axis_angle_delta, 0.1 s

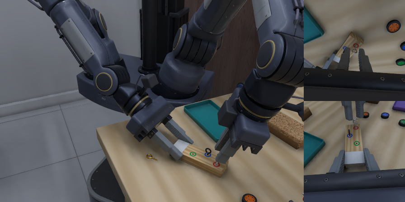R 406 297 18, 13 86 -50, 99 -14 1, 39. L 426 387 57, -4 -32 -95, 93 32 -15, 19. Camera 867 448 432, -77 -37 -52, -44 90 0

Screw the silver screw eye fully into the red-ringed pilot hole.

right position: 0.0 0.0 0.0; rotation: 0.74 -0.28 -0.62 0.1; gripper: 0.0
left position: 0.0 -0.5 0.5; rotation: 0.61 0.02 0.79 21.5; gripper: 2.2
